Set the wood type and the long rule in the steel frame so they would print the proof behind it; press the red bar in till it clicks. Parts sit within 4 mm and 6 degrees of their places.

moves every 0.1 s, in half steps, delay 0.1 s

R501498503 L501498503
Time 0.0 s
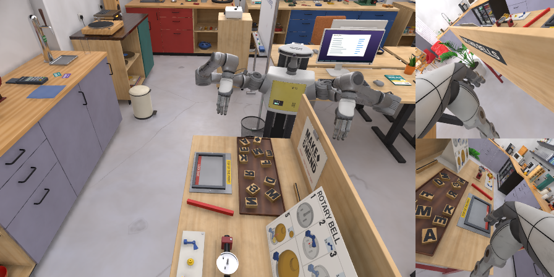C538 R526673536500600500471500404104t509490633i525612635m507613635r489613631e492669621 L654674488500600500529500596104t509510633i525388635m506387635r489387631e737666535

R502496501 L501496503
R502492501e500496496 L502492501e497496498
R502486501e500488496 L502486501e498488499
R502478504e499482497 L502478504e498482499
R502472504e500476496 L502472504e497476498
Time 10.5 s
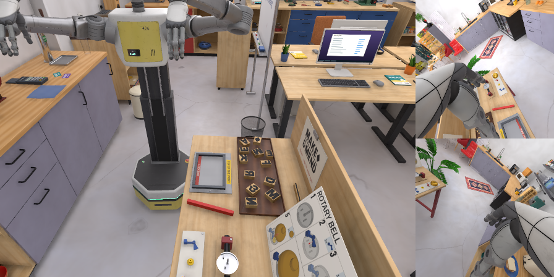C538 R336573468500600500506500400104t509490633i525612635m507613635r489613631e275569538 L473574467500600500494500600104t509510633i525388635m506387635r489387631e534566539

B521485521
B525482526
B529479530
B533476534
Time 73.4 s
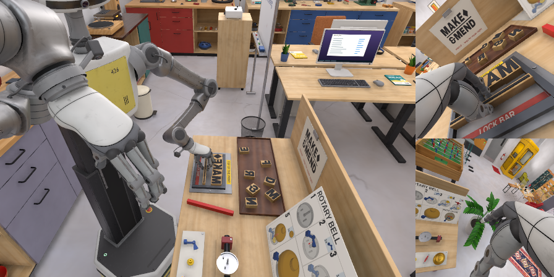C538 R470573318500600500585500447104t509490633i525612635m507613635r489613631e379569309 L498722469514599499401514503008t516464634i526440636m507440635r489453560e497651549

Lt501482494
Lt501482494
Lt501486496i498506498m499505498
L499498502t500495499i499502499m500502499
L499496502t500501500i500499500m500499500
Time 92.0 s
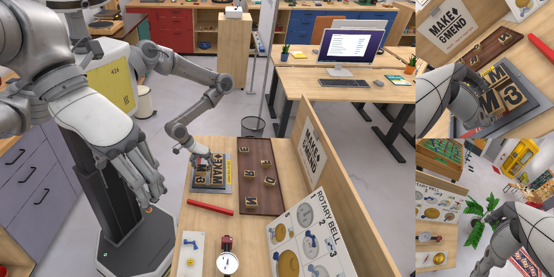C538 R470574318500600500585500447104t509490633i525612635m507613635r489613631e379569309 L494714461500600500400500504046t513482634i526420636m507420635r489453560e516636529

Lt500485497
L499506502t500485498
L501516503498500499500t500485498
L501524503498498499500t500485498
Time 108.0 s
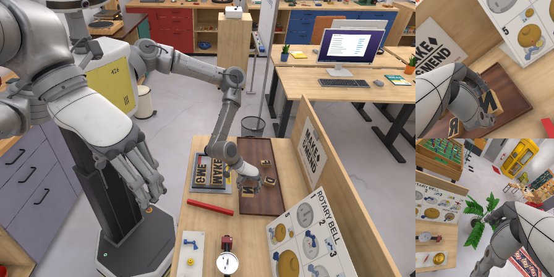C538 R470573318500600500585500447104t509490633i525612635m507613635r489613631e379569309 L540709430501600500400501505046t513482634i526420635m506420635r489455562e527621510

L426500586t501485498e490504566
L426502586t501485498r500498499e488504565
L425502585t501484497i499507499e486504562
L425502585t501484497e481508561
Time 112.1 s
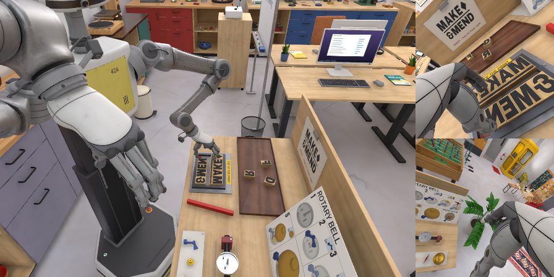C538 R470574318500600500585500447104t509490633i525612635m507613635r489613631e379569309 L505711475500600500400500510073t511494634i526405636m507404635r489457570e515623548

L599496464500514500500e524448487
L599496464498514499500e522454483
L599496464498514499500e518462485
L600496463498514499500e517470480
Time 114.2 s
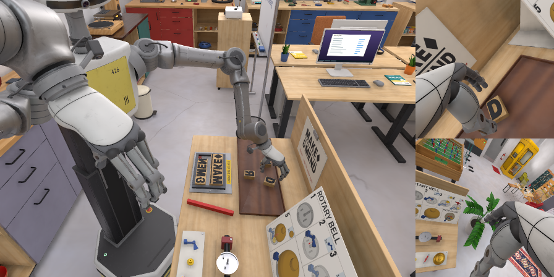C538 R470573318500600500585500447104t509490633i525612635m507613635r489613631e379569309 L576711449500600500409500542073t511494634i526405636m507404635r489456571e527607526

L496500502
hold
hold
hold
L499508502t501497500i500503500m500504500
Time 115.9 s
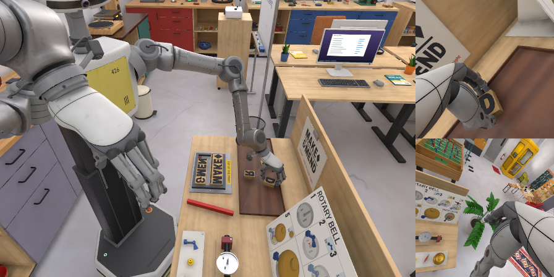C538 R470573318500600500585500447104t509490633i525612635m507613635r489613631e379569309 L576722449500600500409500542048t513483634i526420636m507419636r489456570e526615524

Lt501483498i499505499m500507498r500500497
L499496502t501484498r500500497
L499490502t501484498i499508499m499508498r500500497
L499480502t501485498r500500497
L496470502500502500500t501485498r500500497
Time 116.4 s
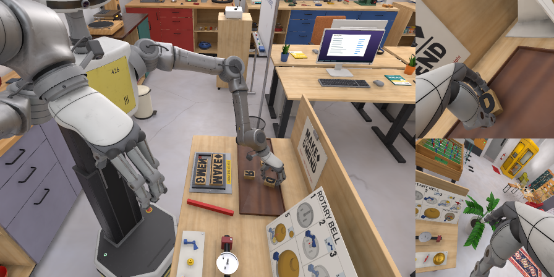C538 R470573318500600500585500447104t509490633i525612635m507613635r489613631e379569309 L576720449500600500409500542046t513482634i525420636m506420635r489456566e526614524

L487450506500512500500t501485498m500508498r500499497e506456513
L475438515500524500500t501485498r500499497e503442530
L453452527500544500500t501485498r500499497e494452548
L432478538500562500500t501485498
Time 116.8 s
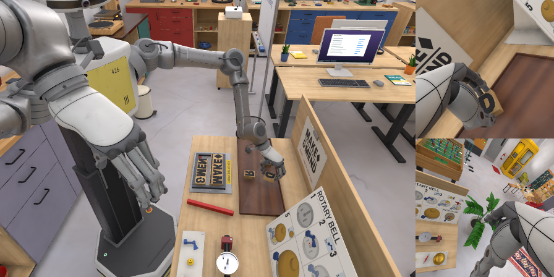C538 R470574318500600500585500447104t509490633i525612635m507613635r489613631e379569309 L573710450500600500415500553046t513482634i525420636m507420635r489455563e526604532

L425494543500572500500t501485498r500499498
L425498543499574502500t501484498
L425500543501572503500t500484498r500498499
L423502542501572503500t500484497
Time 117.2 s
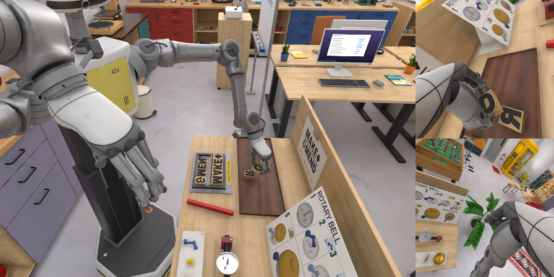C538 R470573319500600500585500447104t509490633i525612635m507613635r489613631e379569309 L556709460501600500458500591046t513482634i525420636m507420635r489454560e521601544

L423500542501574503500t500485497
L422500544501574503500t500485497
L422500544501572503500t500485498
L423500542501572503500t500485498
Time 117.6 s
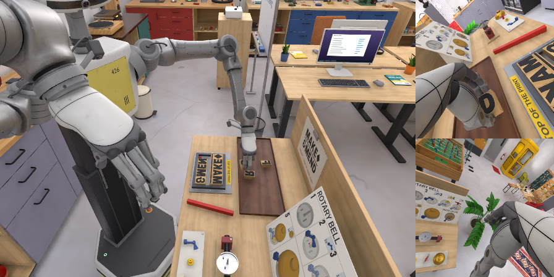C538 R470573318500600500585500447104t509490633i525612635m507613635r489613631e379569309 L540709469501600500511500599046t513482634i525420636m507420635r489453560e519598550

L425500543501572503500t500485498
L423500542501574503500t500484497
L423500542501574503500t500484497
L423500542501574503500t500484497
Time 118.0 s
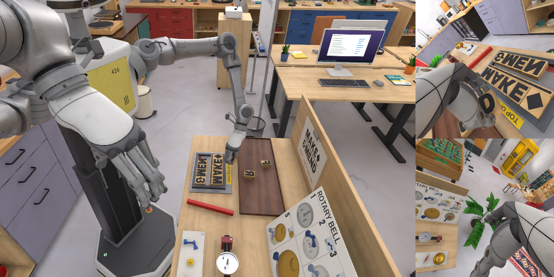C538 R470573318500600500585500447104t509490633i525612635m507613635r489613631e379569309 L526709476501600499555500584046t513482634i525420636m507420635r489453560e519596549

L424498540502572504500t500485498
L423498542503572502500t500485498
L424498540502574501500t500485498
L424500540502572501500t500484497
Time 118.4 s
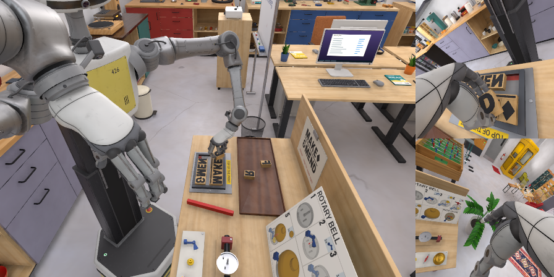C538 R470573318500600500585500447104t509490633i525612635m507613635r489613631e379569309 L510709485501600499589499545046t513482634i525420636m507420635r489453560e521593546

L428506541503568502500t500484497
L436512536503560502500t499484497
L458518523502540501500t499485498
L480520509502518501500t499485498
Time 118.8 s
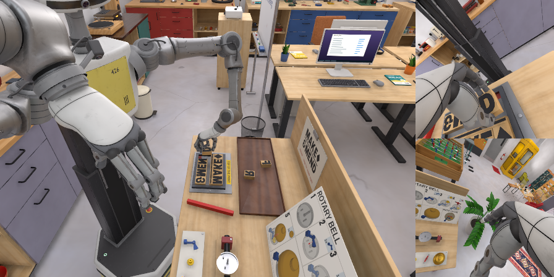C538 R470573318500600500585500447104t509490633i525612635m507613635r489613631e379569309 L496712493501600499600499498046t513482634i525420636m507420635r489453560e524594540

L492514505t499485498
L496506502502502501500t499484497
Lt499484497
Lt499484497
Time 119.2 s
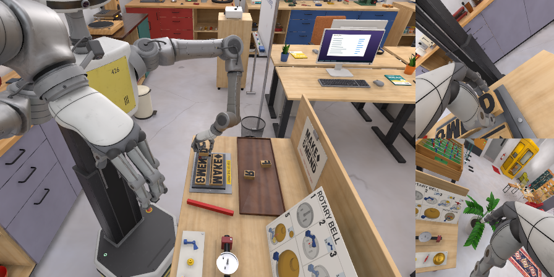C538 R470573318500600500585500447104t509490633i525612635m507613635r489613631e379569309 L495714493500600500600500495046t513482634i525420636m507420635r489453560e525596538

Lt499485497
Lt499485497
Lt499485497
L500498500t499485498i500507499
Lt499485498
Lt499485498
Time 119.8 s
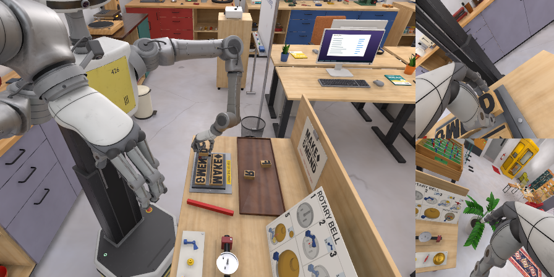C538 R470573318500600500585500447104t509490633i525612635m507613635r489613631e379569309 L495714493500600500600500495046t513482634i526420636m507420635r489453560e525596538

L497498501t499484497
Lt499484497
L497504501t499484497
L496514500500502500500t499485498
L495516497t499485498
L496512495t499485497
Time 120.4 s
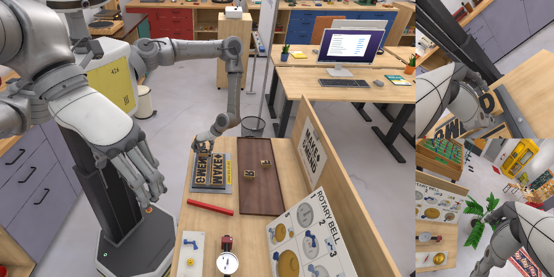C538 R470573318500600500585500447104t509490633i525612635m507613635r489613631e379569309 L495716493500600500600500495046t513482634i526420636m507420635r489453560e525598537

L497506493t499484497
L498502492t499484497
L498502492t498485498
L497506493t498485498
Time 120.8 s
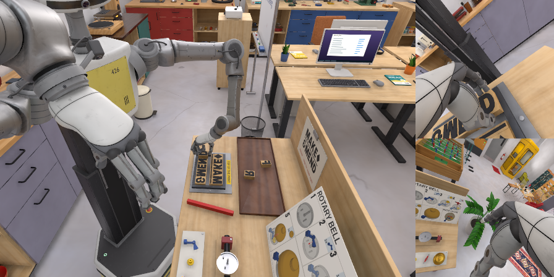C538 R470573318500600500585500447104t509490633i525612635m507613635r489613631e379569309 L495717491500600500600500495046t513482634i526420636m507420635r489453560e526599535

L497510498t498485497
L497512501t498484497
L497512501t498484497
L495510501t498485497
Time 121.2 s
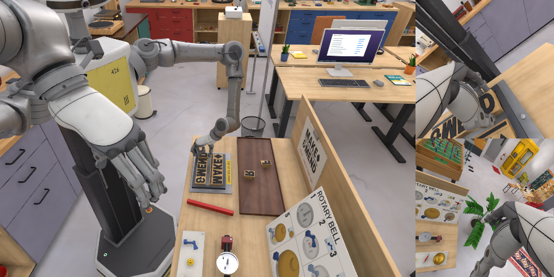C538 R470573318500600500585500447104t509490633i525612635m507613635r489613631e379569309 L494720490500600500600500495046t513482634i526420636m507420635r489453560e526601534

L495506501t498485497
Lt498485497
L497500501t498484498
Lt498484498
Lt498484498
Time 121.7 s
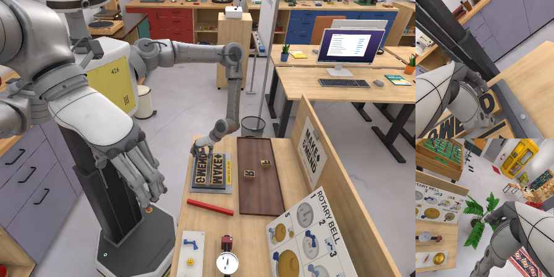C538 R470573318500600500585500447104t509490633i525612635m507613635r489613631e379569309 L494721490500600500600500495046t513482634i526420636m507420635r489453560e526602534

L497500501t499492499i500503499m500503499
L495500501t500500499i500499500m500500501
L493498500m500499500
L495492501t500500499i500499500
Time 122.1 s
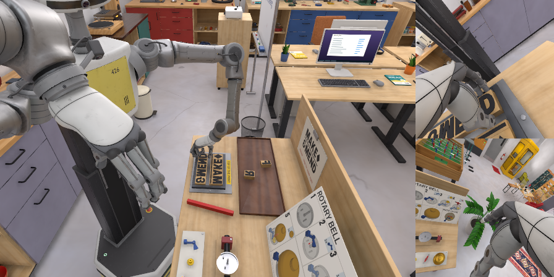C538 R470573318500600500585500447104t509490633i525612635m507613635r489613631e379569309 L493721490500600500600500495049t513485633i526420636m507420636r489453560e526602534

L497488501t500499500i500499500m500498500
L497482501t500500501i500498500m500498500
L497478501t500502501i500496500m500496500
L497474501r500501501
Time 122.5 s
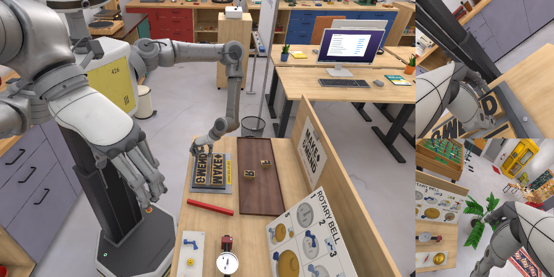C538 R470573318500600500585500447104t509490633i525612635m507613635r489613631e379569309 L493717490500600500600500494053t513486634i526416635m507416635r489453560e526600535

L499460502t500500499i500497500m500497500r500502505
L499440502t500498500r500503507
L499438502r500502507
L501454503r500501506
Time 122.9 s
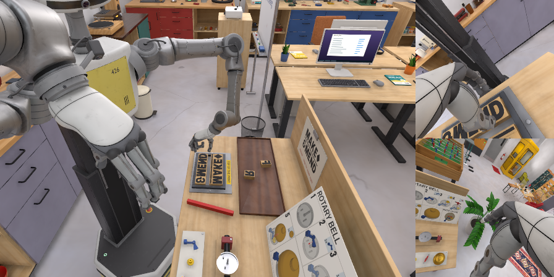C538 R470573318500600500585500447104t509490633i525612635m507613635r489613631e379569309 L493706491500600500600500495054t513484634i526415635m507414635r489456568e525591539

L502476501
L500490500500500500500
Lr500500501
hold
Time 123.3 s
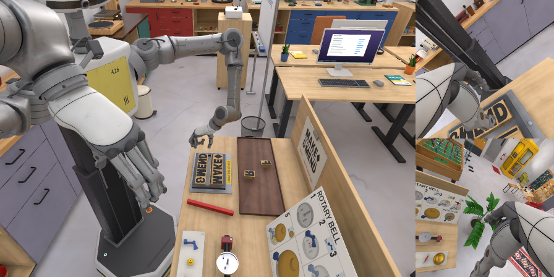C538 R470573318500600500585500447104t509490633i525612635m507613635r489613631e379569309 L494704490500600500600500494053t513484634i526415635m507414635r489456571e524589540

hold
L499486502
L503472502
L526458507506500501500
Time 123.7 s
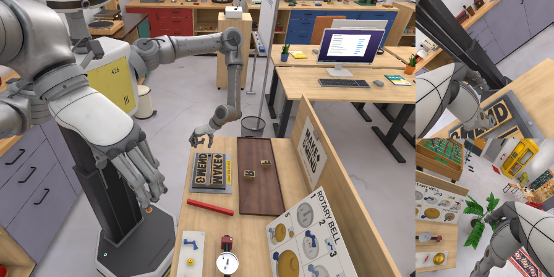C538 R470573318500600500585500447104t509490633i525612635m507613635r489613631e379569309 L494701491500600500600500495053t513484634i526415635m507414635r489456571e523587541

L554452514513500506500
L581458521520500510500
L598468524524502510500e516490463
L605476524526502511500e522498445
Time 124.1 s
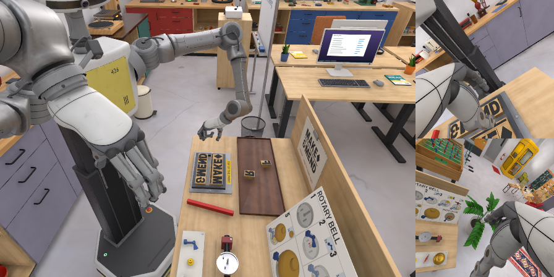C538 R470573318500600500585500447104t509490633i525612635m507613635r489613631e379569309 L513691496493599515600508494053t513484634i526414635m507414635r489456571e524583539

L606476525527502509500e521512447
L605476527527504509500e518530455
L604476526527504509500e520536444
L603480527527504509500e522534425
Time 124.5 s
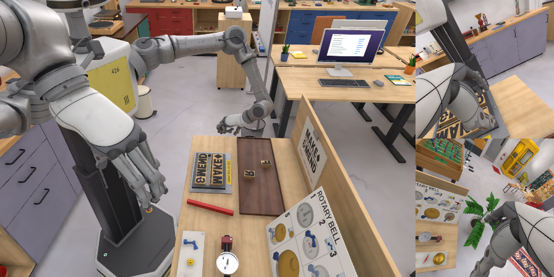C538 R470573318500600500585500447104t509490633i525612635m507613635r489613631e379569309 L535687502485593533598518495053t513484634i526414635m507414635r489456571e528587529

L602480525525506508500
L597478522524506507500
L584480520522506506500
L559484515516506505500
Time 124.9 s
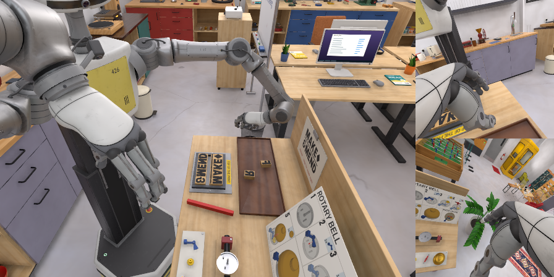C538 R470574318500600500585500447104t509490633i525612635m507613635r489613631e379569309 L555682507480586547597525495053t513484634i526414635m507414635r489456571e531595514

L536490510511504502500
L515496507507504500500
hold
hold
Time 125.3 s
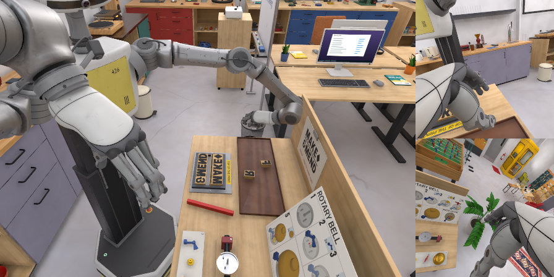C538 R470573318500600500585500447104t509490633i525612635m507613635r489613631e379569309 L558681509480584551596526494053t513484634i526414635m507414635r489456571e531599509

hold
hold
L496502500498498499500
L493508496496498500500
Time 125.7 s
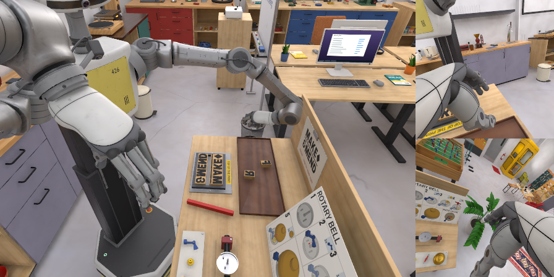C538 R470573318500600500585500447104t509490633i525612635m507613635r489613631e379569309 L558682508480584550597526495053t513484634i526414635m507414635r489456571e531599509

L489516491491496499500
L483526485486494501500
L478534479481492500500
L476540471477490500500e494534517
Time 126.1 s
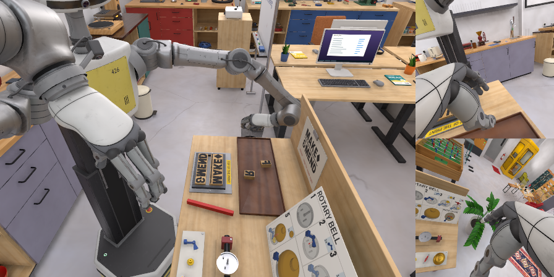C538 R470573318500600500585500447104t509490633i525612635m507613635r489613631e379569309 L555688504478589540597525496053t513484634i526414635m507414635r489456571e531602511

L474544463474486501500
L470546456469482500500
L472544450464478497500e490540531
L475540445462472498500e483542539
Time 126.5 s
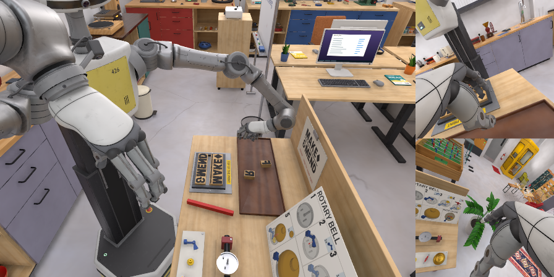C538 R470574318500600500585500447104t509490633i525612635m507613635r489613631e379569309 L549699492475596515597525504053t513484634i526414635m507414635r489456571e529609518

L478532440460468497500e481540542
L486524438458464496500e479542546
L497512435456460495500e474542550
L511498439456454492500e473540556
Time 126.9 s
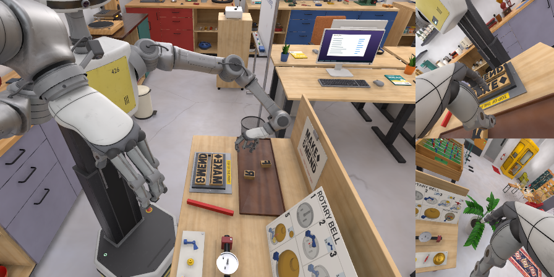C538 R470573318500600500585500447104t509490633i525612635m507613635r489613631e379569309 L548703477479596480594526523053t513484634i526414635m507414635r489456571e525617528

L526480446456448492500e472536558
L541466455456444492500e465536561
L550462456457440490500e461538560
L549474443460434489500e455548555
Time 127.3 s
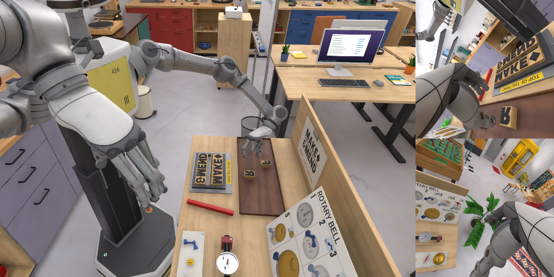C538 R470573318500600500585500447104t509490633i525612635m507613635r489613631e379569309 L558697465500585448580532552053t513484634i526414635m507414635r489456571e518623541

L538496427467432492500e454558540
L527510425475432494500e451566531
L521514435479432499500
L520510456484430504500
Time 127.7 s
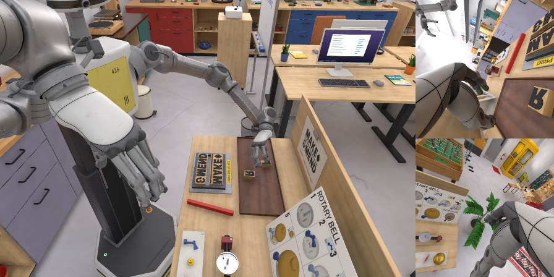C538 R470573318500600500585500447104t509490633i525612635m507613635r489613631e379569309 L565698451526577441552540575053t513484634i526414635m507414635r489456571e508635549

L520506479486428508500
L522502506488428512500
L521504527492428516500
L521502543494428517500
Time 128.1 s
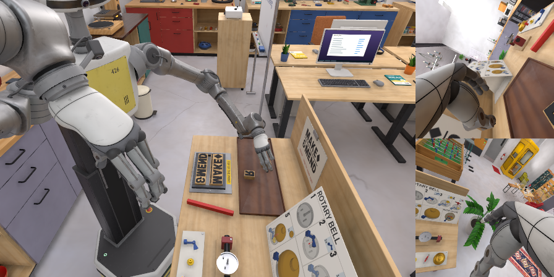C538 R470573318500600500585500447104t509490633i525612635m507613635r489613631e379569309 L572700453547578458498549587053t513484634i526414635m507414635r489456571e495647556

L522492549496428518500
L526480546496432518500e446552500
L529468541494436517500e455556482
L523466540496440518500e462556470
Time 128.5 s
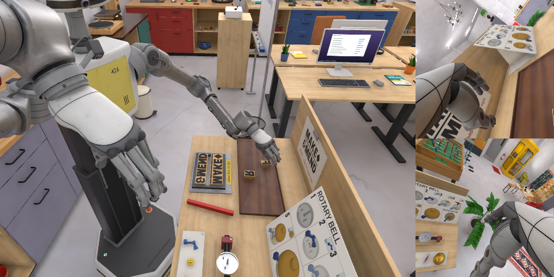C538 R470573318500600500585500447104t509490633i525612635m507613635r489613631e379569309 L577697462551583477456548576053t513484634i526414635m507414635r489456571e483656557

L516464543496442518500e468552464
L505470550496446521500e469548462
L493478554496450526500e472544462
L480486556498454527500e472540462
